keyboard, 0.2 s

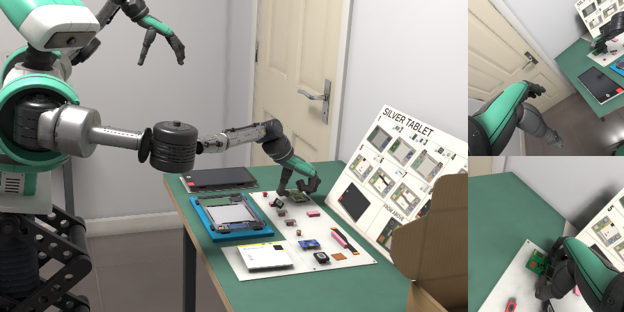R 193 635 1488, 0 100 0, 96 0 29, 29, tips 16 17 107, 16 78 107, 6 43 74, -10 40 66, -21 39 59. L -200 327 1737, 0 100 0, -96 0 -29, 96, tips 15 12 123, 21 -106 124, 4 -106 125, -13 -107 122, -28 -104 102. Base. Camera 1494, 1 33 94, 100 -3 0

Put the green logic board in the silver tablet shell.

R> f2 s1
